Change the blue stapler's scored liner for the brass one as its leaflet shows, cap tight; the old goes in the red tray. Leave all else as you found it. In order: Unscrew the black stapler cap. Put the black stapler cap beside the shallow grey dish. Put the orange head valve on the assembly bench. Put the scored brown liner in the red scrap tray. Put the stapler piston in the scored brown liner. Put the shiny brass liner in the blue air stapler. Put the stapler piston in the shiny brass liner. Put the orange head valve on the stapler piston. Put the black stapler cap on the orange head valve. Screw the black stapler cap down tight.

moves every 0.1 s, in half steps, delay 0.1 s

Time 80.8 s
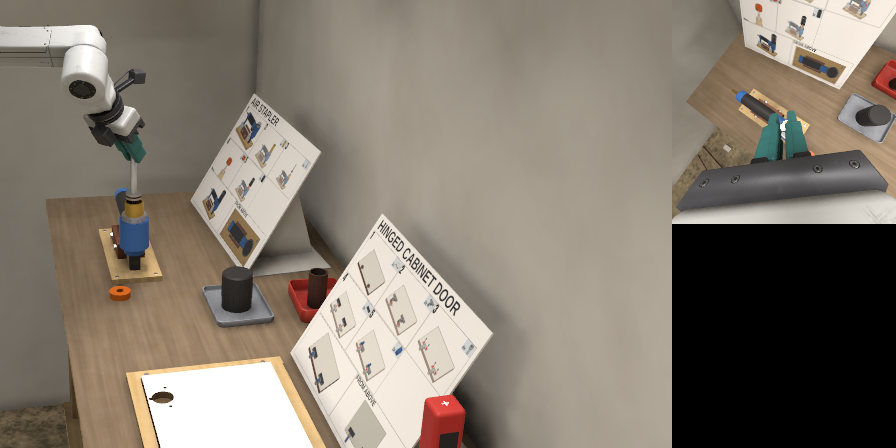C523 R415665701529580552588500452011e315611669

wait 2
R500500500504500498500
R501504498505500497500
R500508497
R498508499
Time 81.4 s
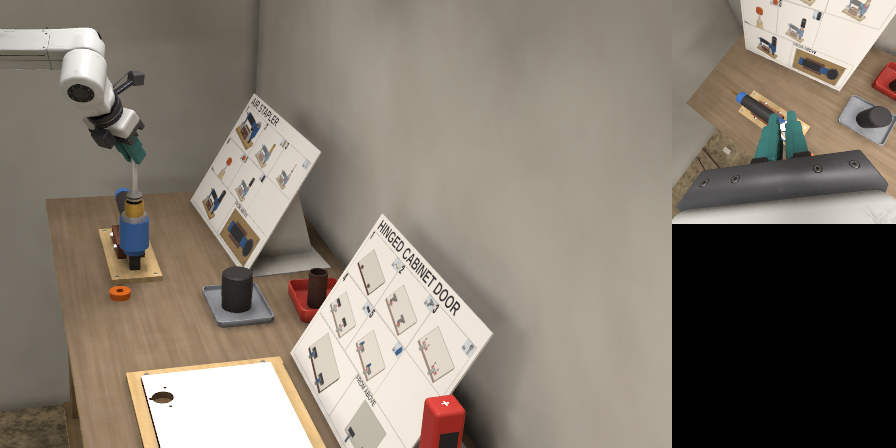C523 R415665701530579554588500452011e314612669

R500508500
R500508500
R500508500
R500508500
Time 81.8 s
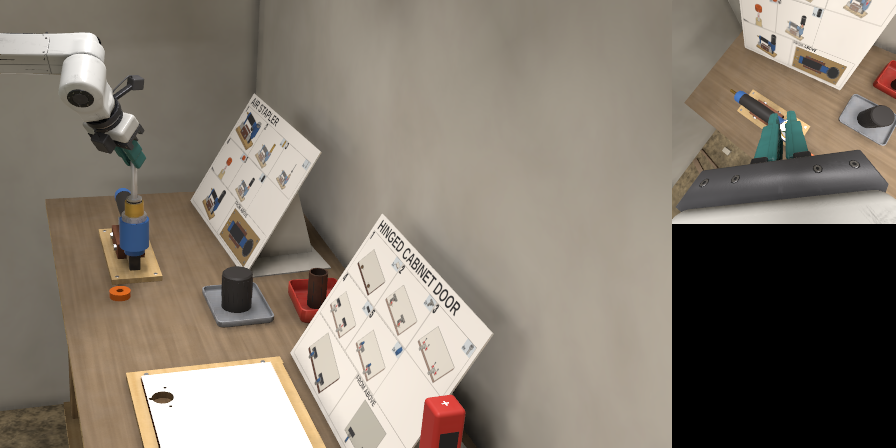C523 R415667701530579554588500452011e314613669

hold
hold
hold
R500514500
R500532500
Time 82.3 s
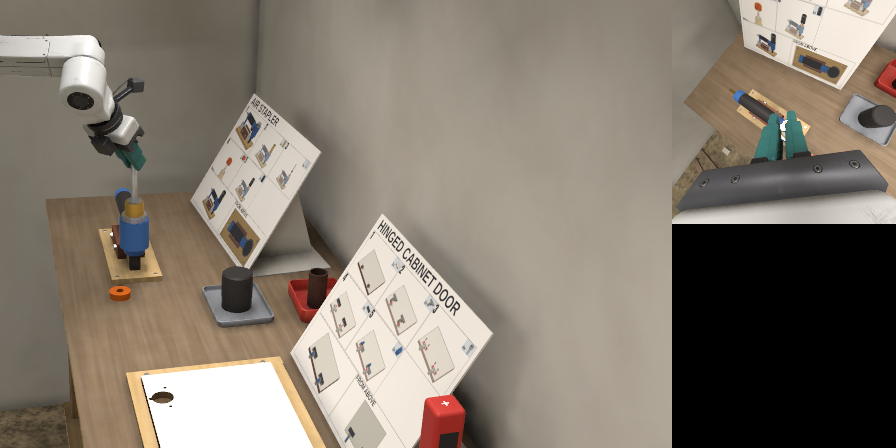C523 R415668701530579554588500452011e314613668

R498544499
R498544499
R500544500
R500544500
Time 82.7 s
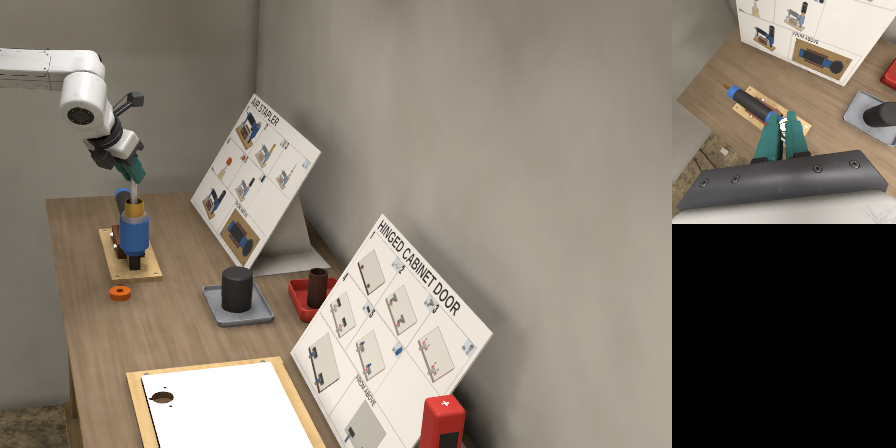C523 R414676701530579554588500452011e315618667

R498536499
R498522499
R500510500
hold
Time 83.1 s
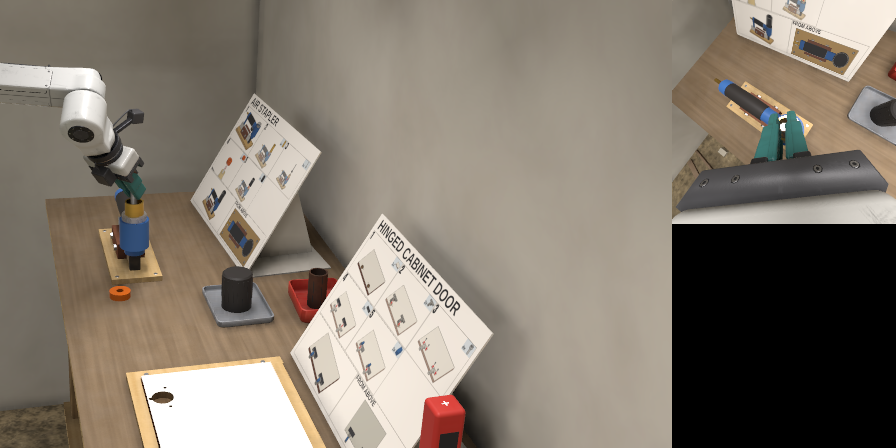C523 R414684701530579554588500452011e315621666

hold
R500500500500500500519
hold
hold
hold
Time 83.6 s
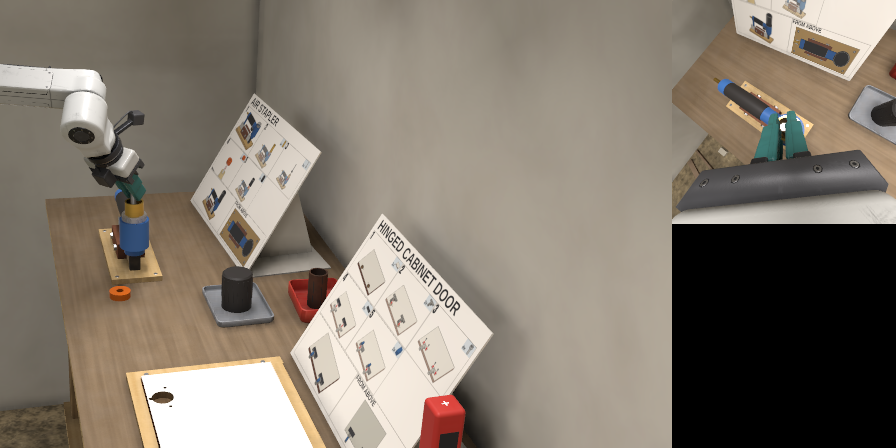C523 R415684701530579554588500452013e315622666

hold
hold
hold
R501500498
R501488498
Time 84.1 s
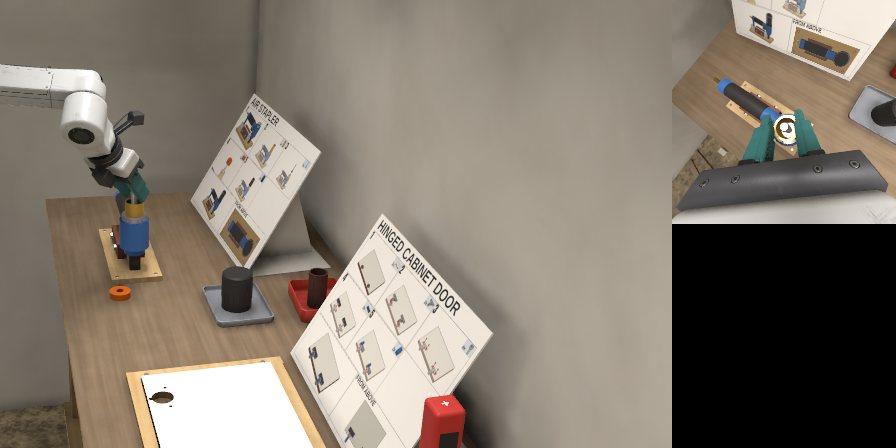C523 R415684701530579554588500452030e315622666

R500466500
R498448490500492500532
R495442469497482500500
R493466447495468503500
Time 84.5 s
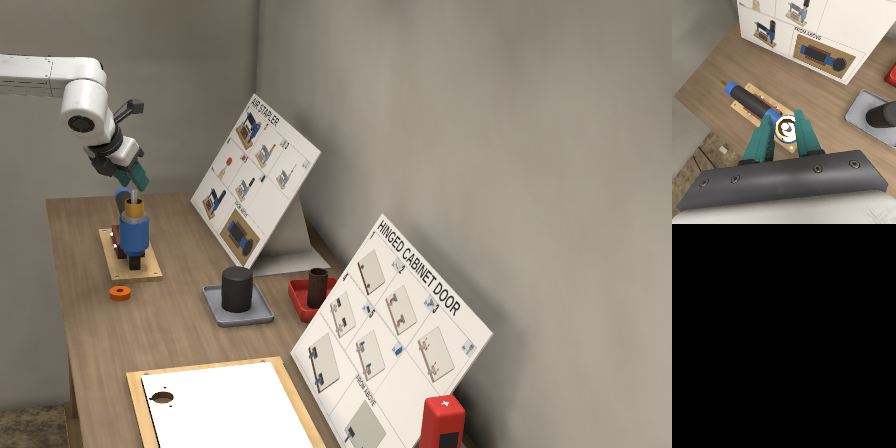C523 R414677699528579555589500455030e315619667

R489506427492456503500
R491550421492452503500
R490580428492456503500e550582479
R493602444493466502500
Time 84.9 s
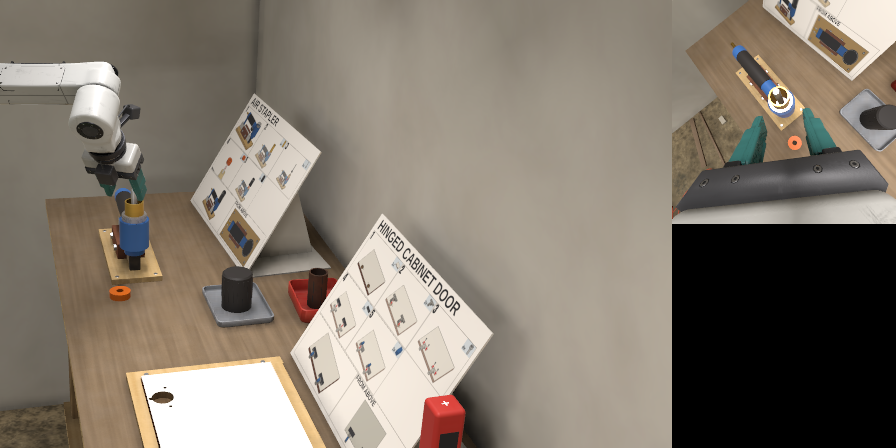C523 R412680685510582556599500483056e323625667

R494610458494474500500
R495612472497482500500
R497612482497490500500
R499596489
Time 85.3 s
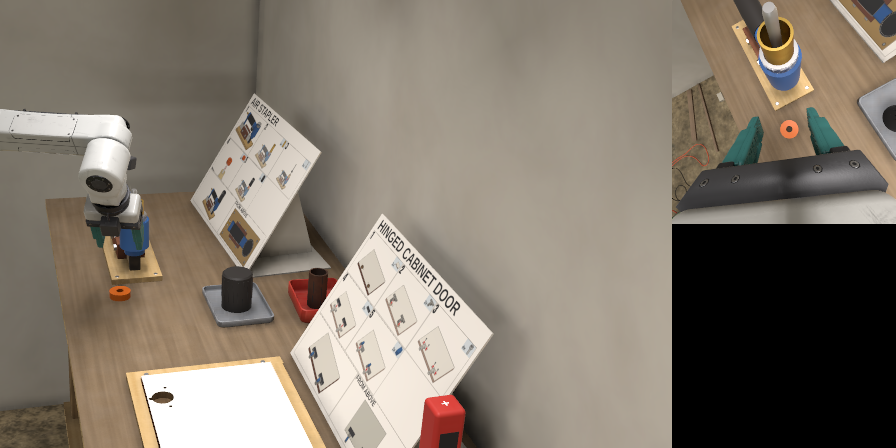C523 R411703678500584554600500500062e329640661

R500570494500498500500e507530477
R500542497
hold
hold
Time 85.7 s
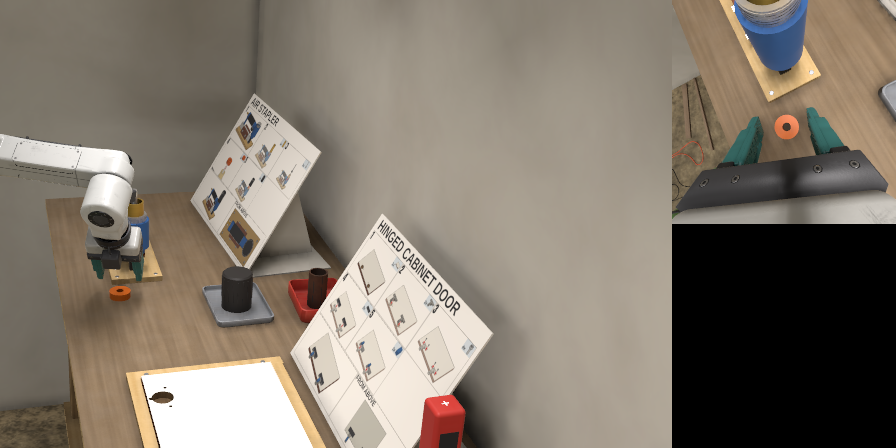C523 R411717677499584553600500502062e331646656

hold
R500520500
R500538500
R500542497
R500530500
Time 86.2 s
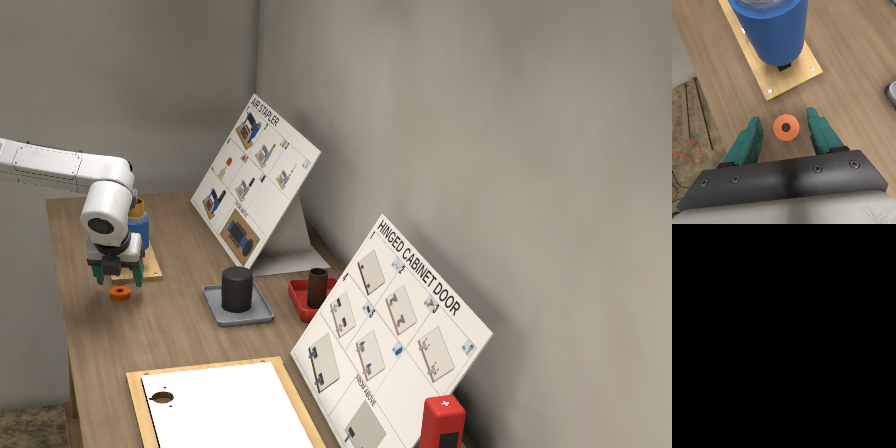C523 R411722676499585553600500502062e332648655

R500516500
hold
hold
R500500500500500500460
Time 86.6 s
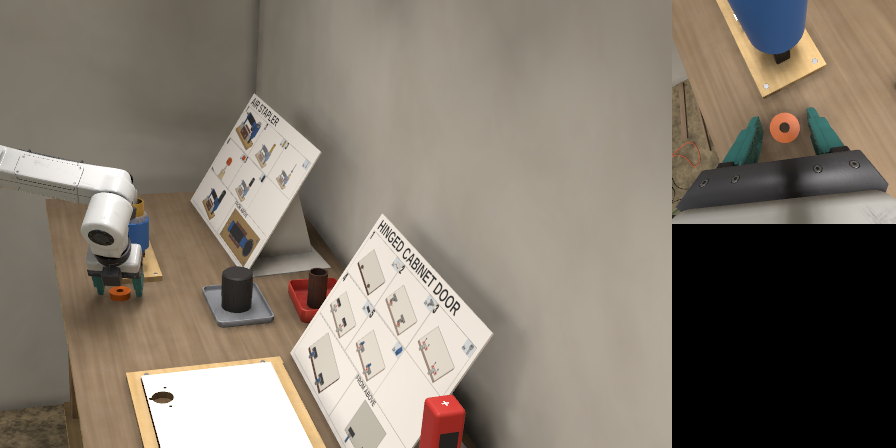C523 R411725676499585553600500502062e332649654

R500500500500500500460
R500500500500500500460
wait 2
R498498499500500500460
R498498499500500500460
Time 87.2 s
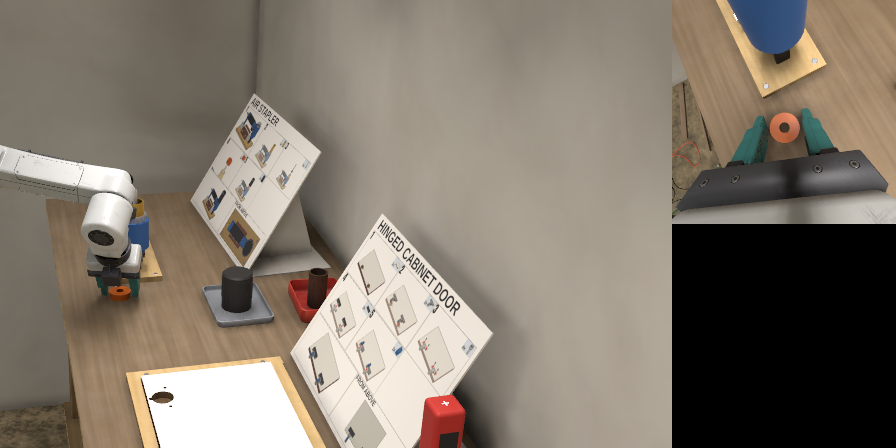C523 R411725676499585553600500502040e332649654

R500500500500500500490
R500500500500500500490
R500500500500500500490
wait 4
R500478500
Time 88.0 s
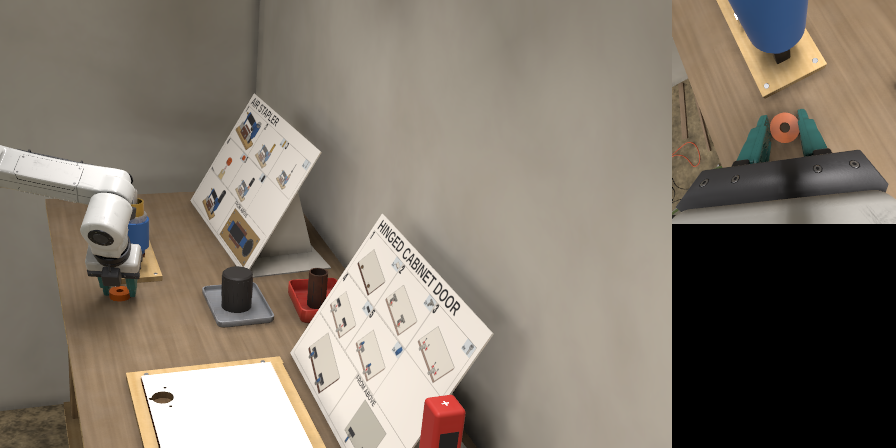C523 R411725676499585553600500502039e332649654

R500456500
R500428503e488478516
R500410506500502500500e487472521
R501398508500504500500e488462526
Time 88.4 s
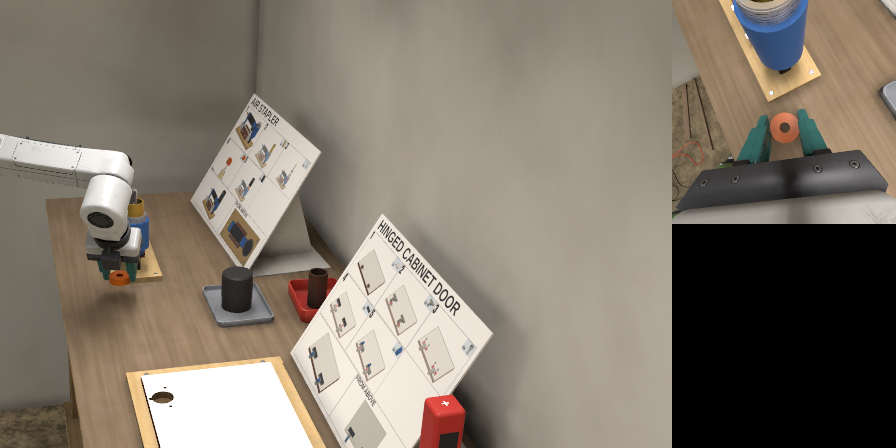C523 R411711677500585553600500501039e330645657

R502396513500508500500e490454531
R503396518500512500500e490450531
R503396524500514500500e488448529
R504400535500518500500e482442530
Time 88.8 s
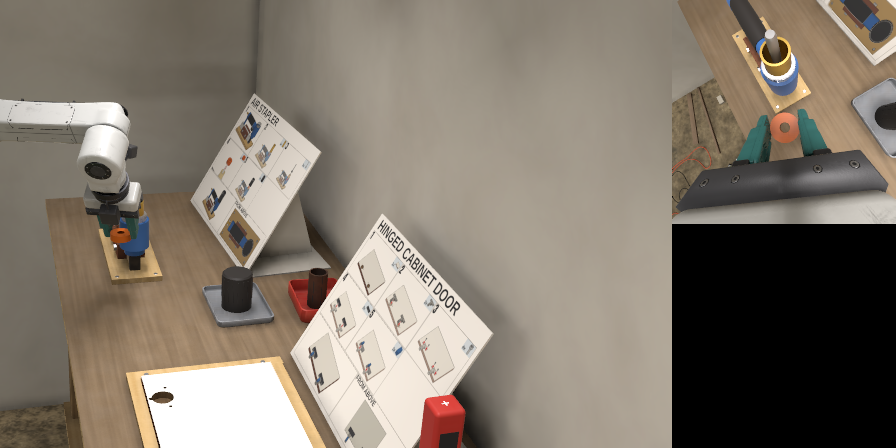C523 R411692680503585553600500495039e328637662

R506406545500526500500e477434527
R507418559500536500500e468430522
R508434570500542500500e460436513
R508472573500544500500
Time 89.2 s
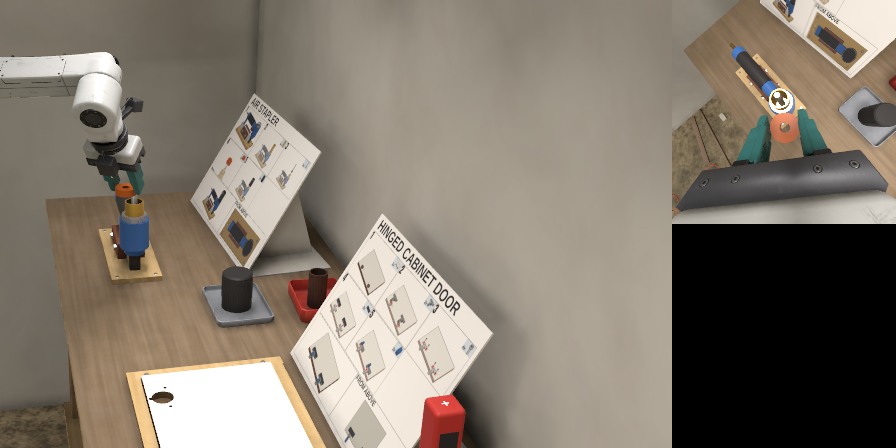C523 R413673692516585551595500470039e321621669

R509506566500540500500
R507528541501526498500
R501532517
R499524502
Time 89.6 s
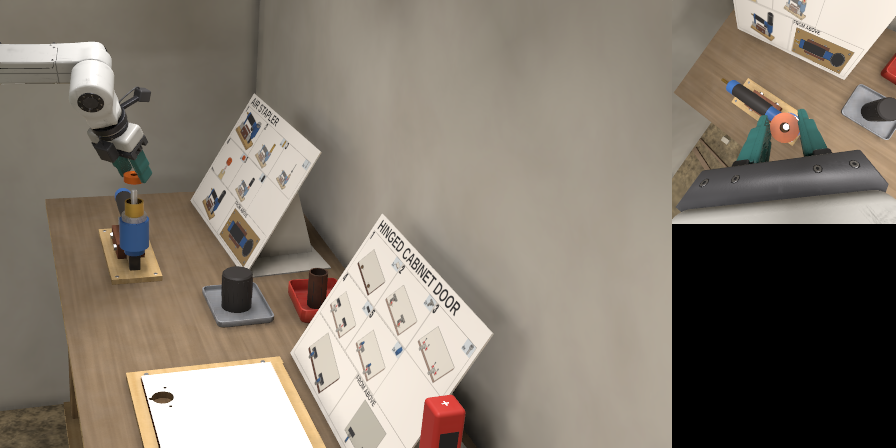C523 R415676701525585547588500452039e317619668

R500510500500500500500
hold
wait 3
R498502499
R498506499
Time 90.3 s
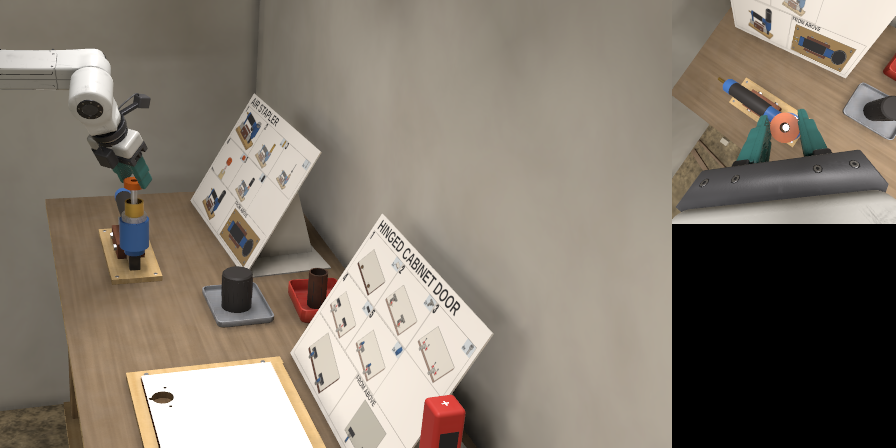C523 R415677701525585547588500452039e317619668

R498510499
R500514500
R500518500
R501520498
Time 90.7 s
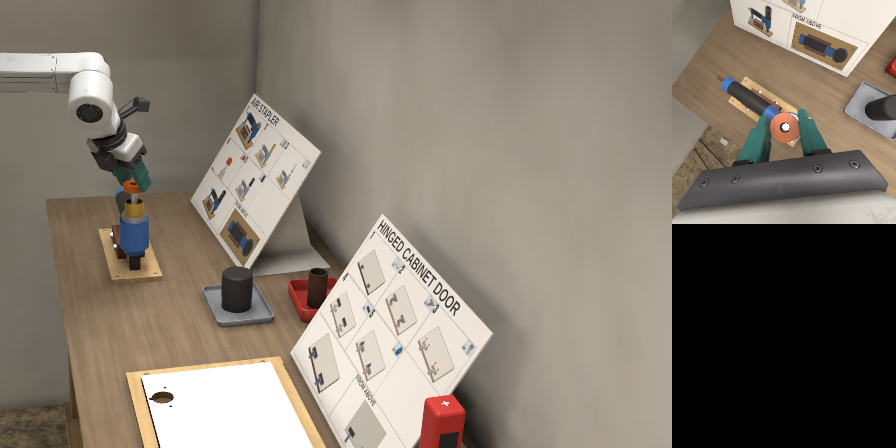C523 R414680701525585547588500452039e317621667

R500520500
R500518500
R498516499
R498512499
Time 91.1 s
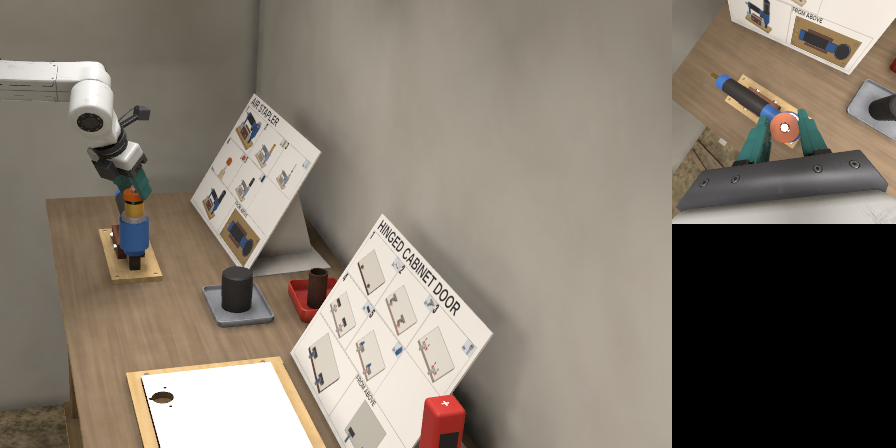C523 R415684701525585547588500452039e318623666

R500506500
hold
hold
R500502500500500500515
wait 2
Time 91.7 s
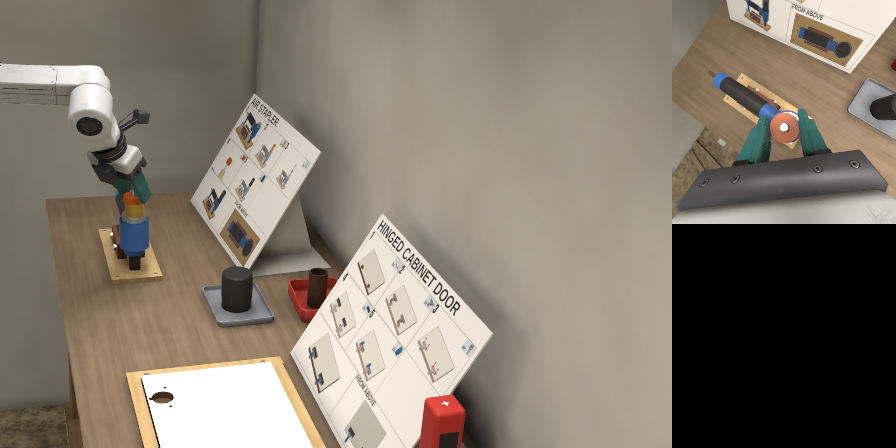C523 R414685701526584547588500452039e317623666

hold
hold
hold
R500488500497490495500
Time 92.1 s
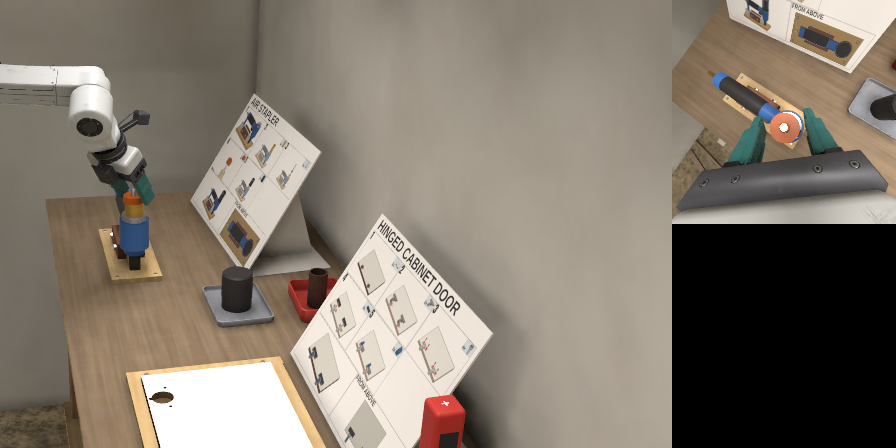C523 R414685701526585547588500452054e317623666

R500468500492474485500
R510450495486456477530
R525440487477440472500
R550448472468430473500
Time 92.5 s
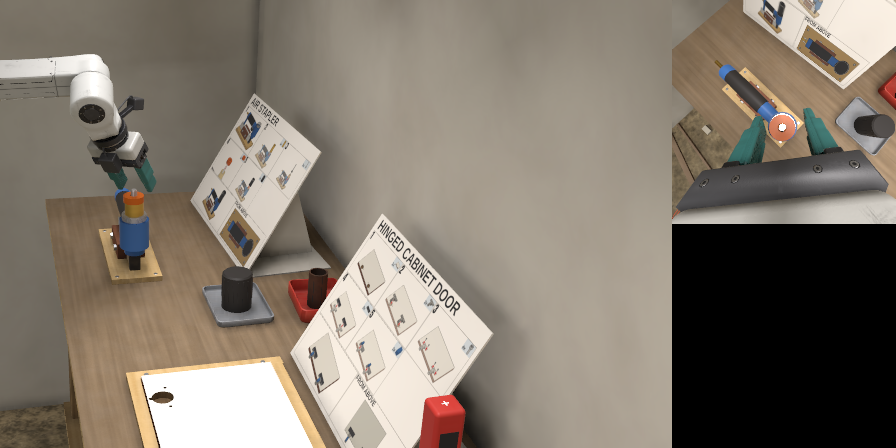C523 R417676700525586545596483480054e319627665

R572464459463426476500
R591484449459424480500
R597498446461422485500
R597512446462420489500
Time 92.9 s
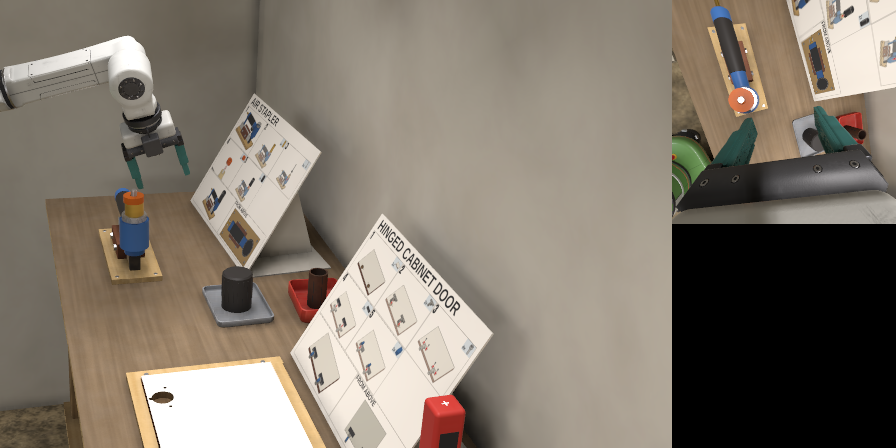C523 R434672690517594531587471539084e343634667

R594522446464418493500
R593532448467418495500
R588542449470418498500
R583556453474416499500
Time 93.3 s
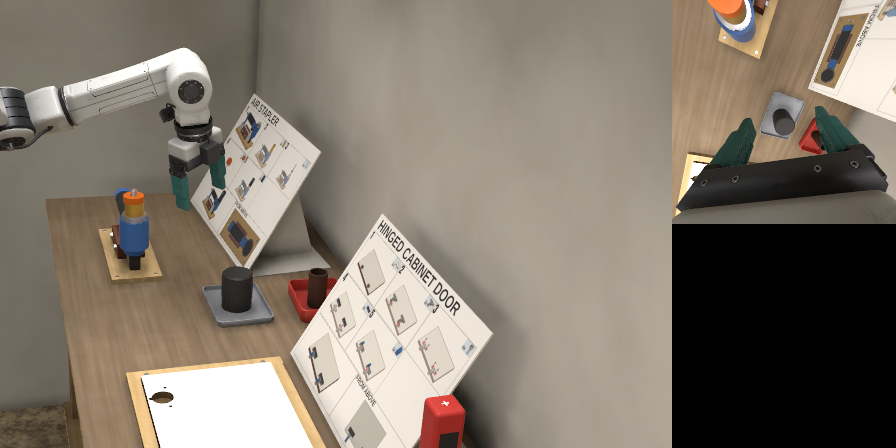C523 R451677680508598515554483582084e363638665

R573568458477416502500
R560580464482422503500e570516462
R545590475487430502500
R527582487494444500500
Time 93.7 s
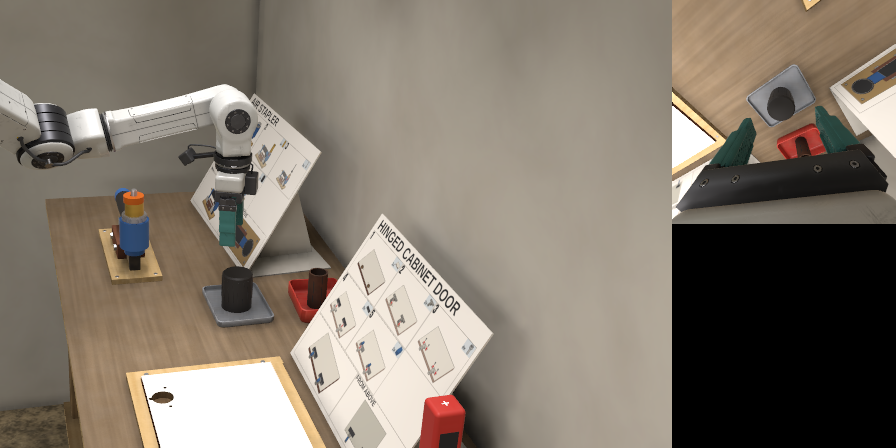C523 R466694671500600501494499600084e385643655

R512564495497462500500
R504536501501478498500
R502516501501490498500
hold
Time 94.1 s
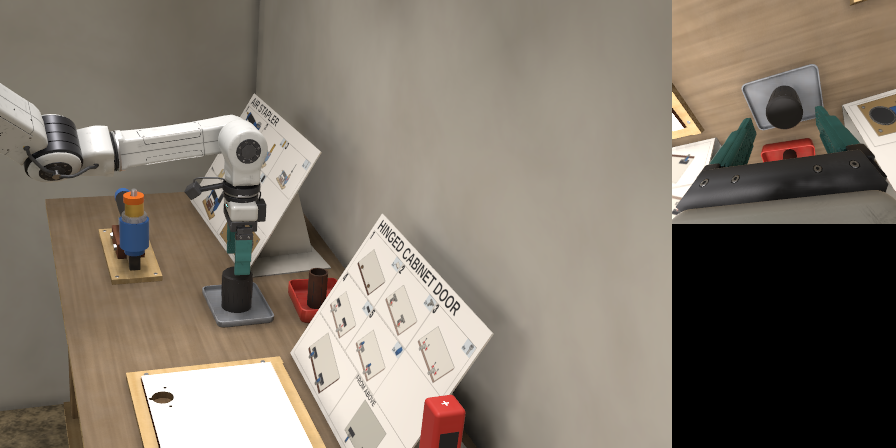C523 R468704670500600500474500597084e387646651

hold
R499518502
R499538502
R500554500
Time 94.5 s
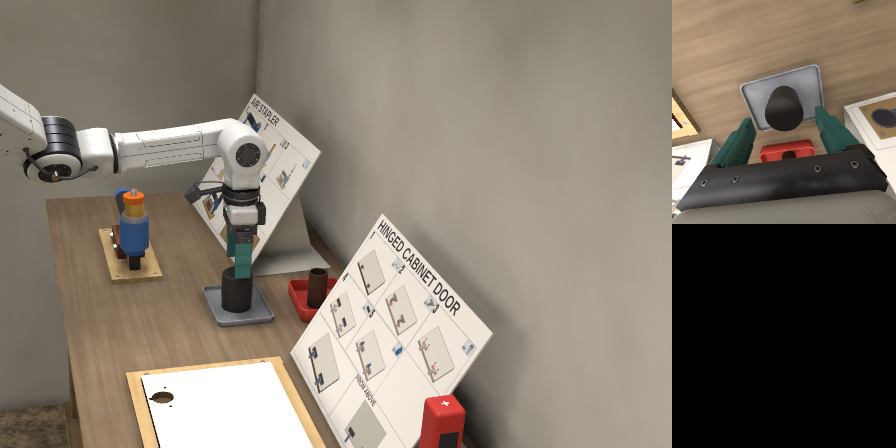C523 R468708671500600500474500597084e387647650

R500556500
R497546500
R497530500
R500514500
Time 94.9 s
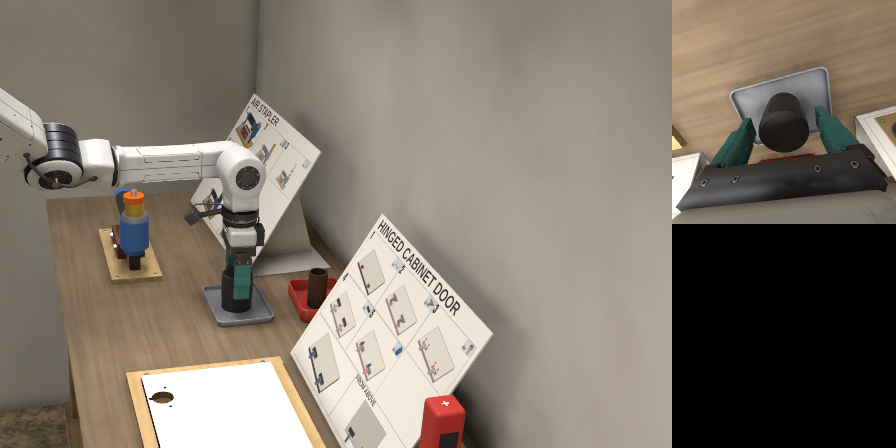C523 R467717671500600500475500597084e388648648

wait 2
R500498500500500500460
R500500500500500500460
R500500500500500500460
hold
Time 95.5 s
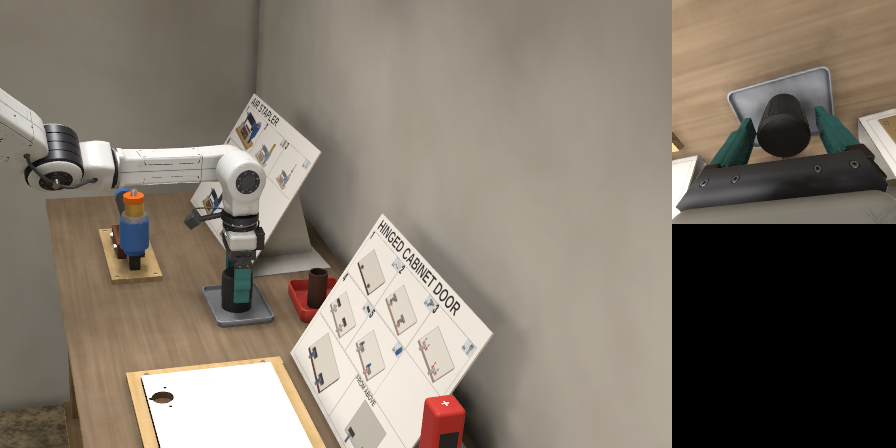C523 R468718671500600500475500597084e388648647

hold
R498498499500500500460
R498498499500500500460
R500500500500500500460
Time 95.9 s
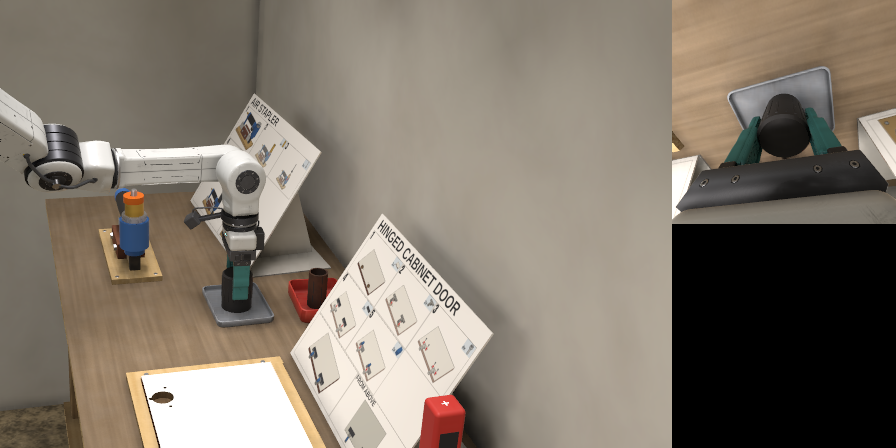C523 R468718671500600500475500597058e388648647

R500500500500500500490
R500500500500500500490
R500500500500500500490
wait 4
R500478500500476500500
R500456500500450500500
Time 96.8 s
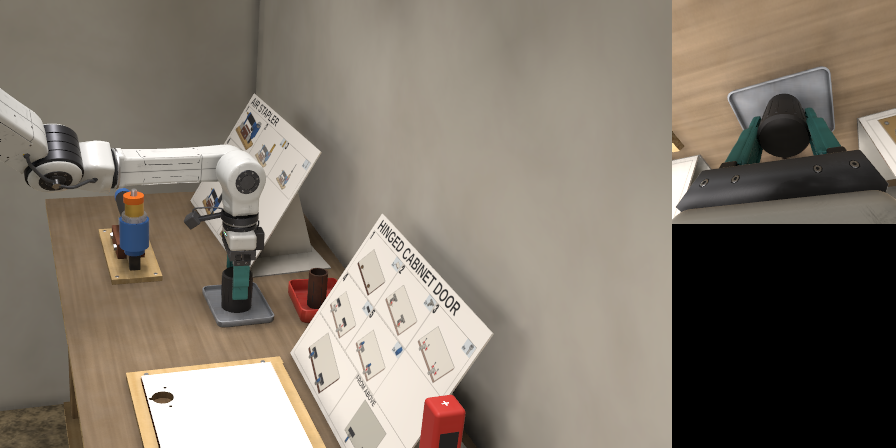C523 R468717671500600500469500595058e388648647

R497426503500426500500
R493408502500412500500e490494512
R485396508500404500500
R475394513500404500500
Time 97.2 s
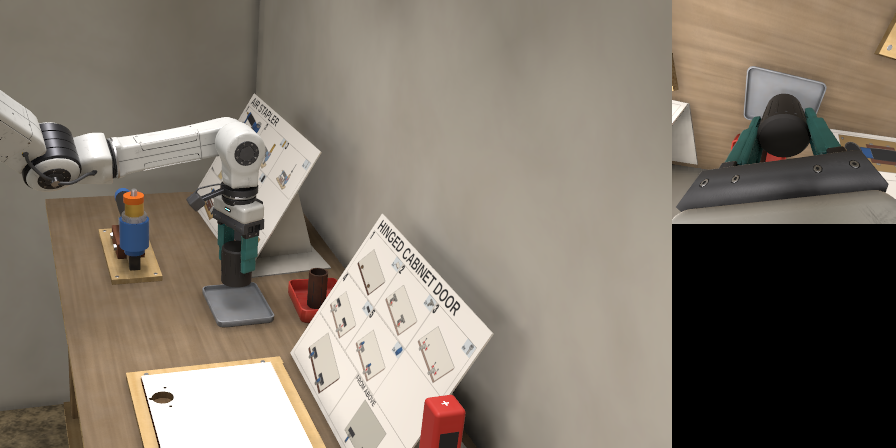C523 R466699672501600500421500561058e386648649

R464396517499402502500
R455402522499402502500e484492515
R443410530499402502500e467480532
R433416535500402500500e446460556
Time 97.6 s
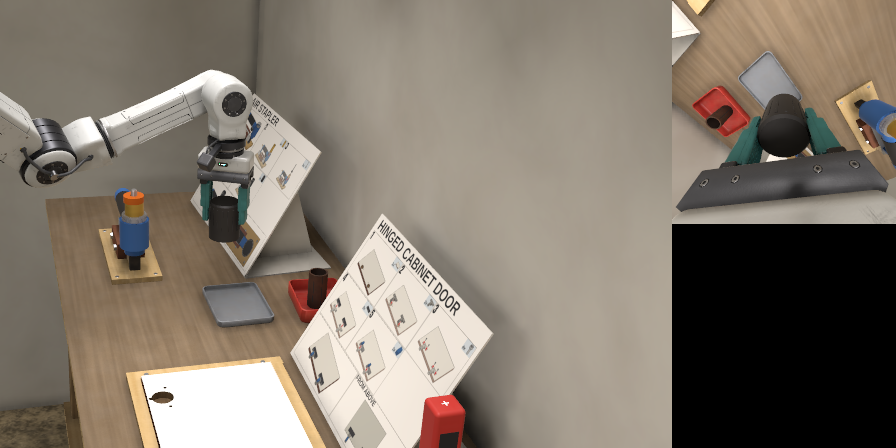C523 R457679676500600500400500495058e381646653

R424428540500402500500e427448566
R415440543499404502500e418448561
R410452546497404500500e417456547
R406464548497402500500e415468535
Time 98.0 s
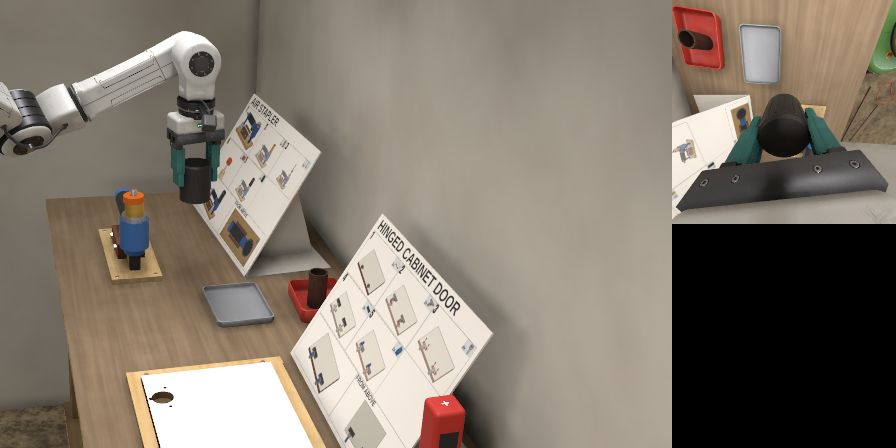C523 R443667684500600501421501439057e370639663

R403478548499402502500e414480521
R402492550500404500500e417488510
R407510547500414500500e415490503
R417526542500428500500e421488500
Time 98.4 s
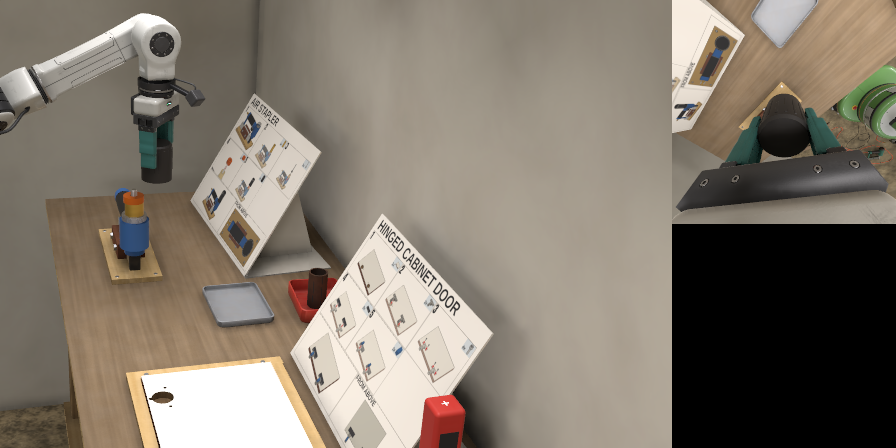C523 R423664694500600500479500402057e352634668

R445536527499446502500e449500495
R474536512500464500500e478514489
R495524503500482500500
R499506502
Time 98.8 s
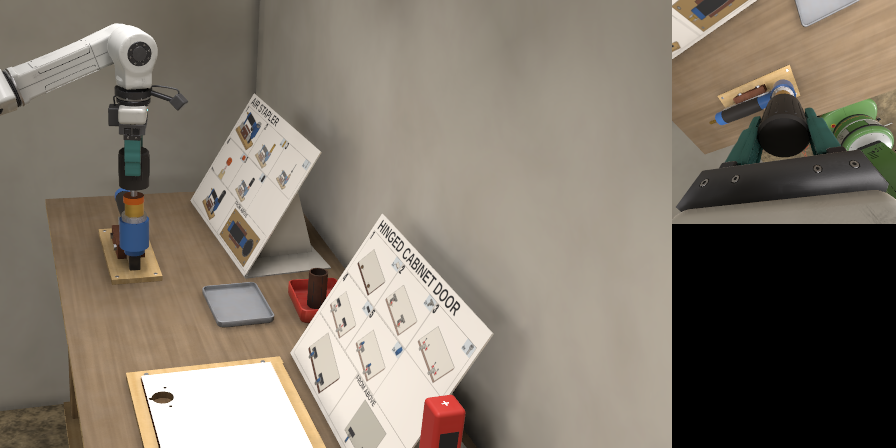C523 R413671699500600500514500401057e341635666

hold
hold
R500506500
R500516500
R500530500
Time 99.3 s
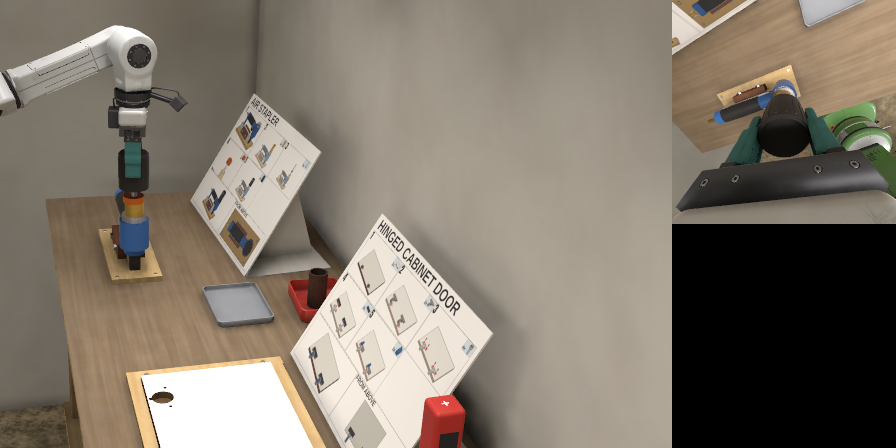C523 R413672699500600500515500401058e341636666

R500540500
R498546499
R498544499
R500538500
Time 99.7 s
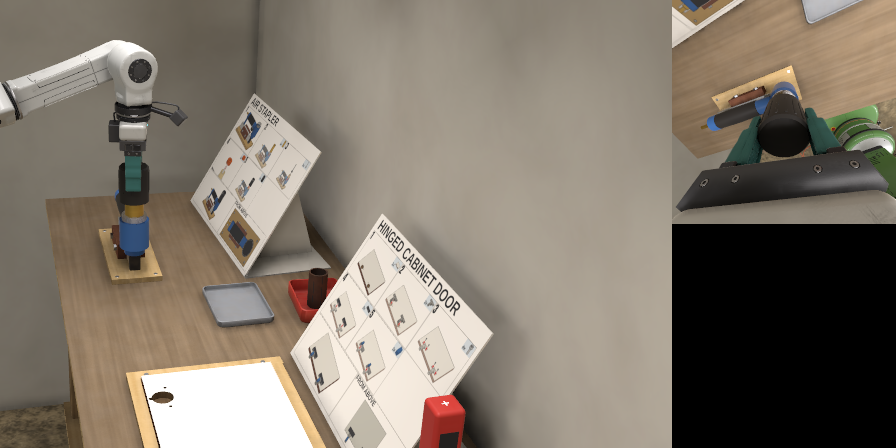C523 R413681699500600500515500401058e341640663

R500528500e498506496
R500520500500496500500
R500514500500500500500
R501506498500540500500
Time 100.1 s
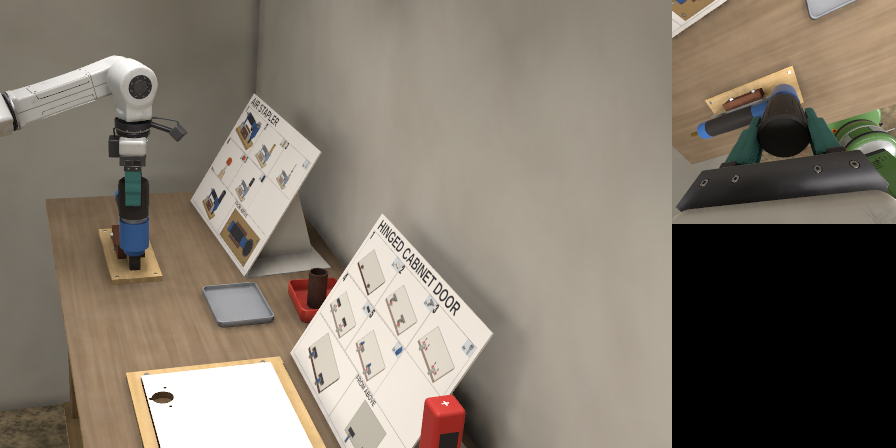C523 R413686699500600500516500401058e340641662

R500502500500584500500
R500502500500608500500e487470518
R500502500500614500500
R500502500500614500500e487468518
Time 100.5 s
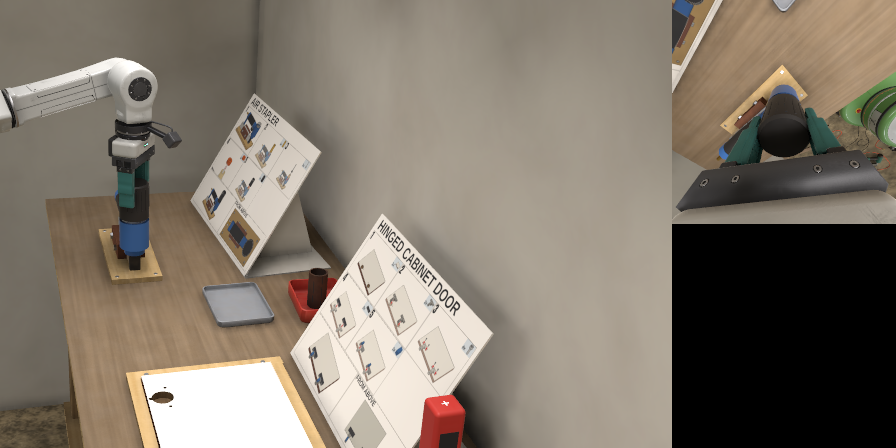C523 R413687699500600500468500405058e339638664

R500502500500614500500
R500502500500614500500
R500502500500614500500e493470515
R500502500500614500500
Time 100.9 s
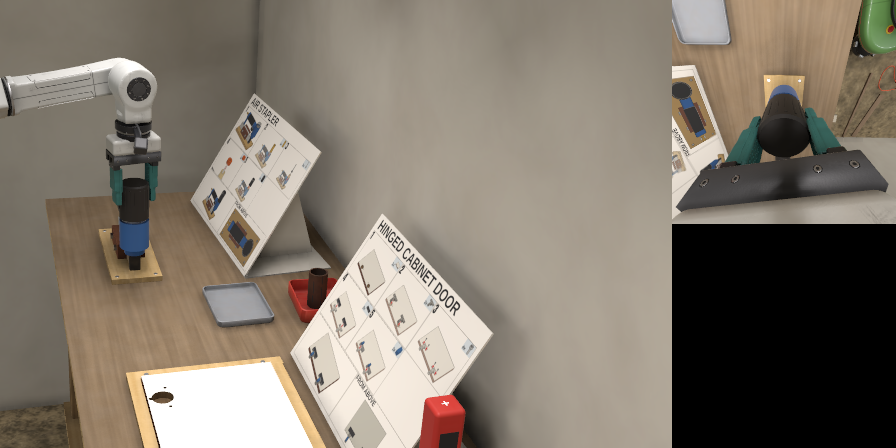C523 R413687699500600500405500469058e337631668

R500502500500614500500
R500502500500614500500e494472513
R500502500500614500500
R500502500501614498500
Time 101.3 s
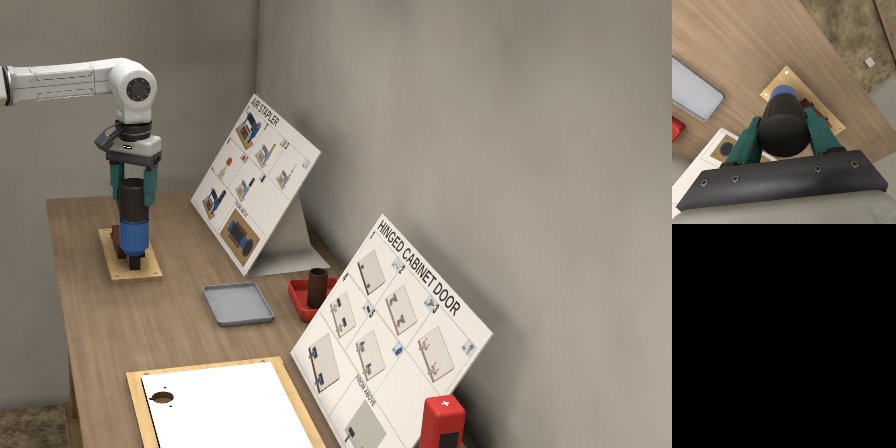C523 R413687699500600500408500539058e336626670

R500502500501614498500e499476510
R500502500500614500500
R500502500500614500500
R500502500500614500500e501478508
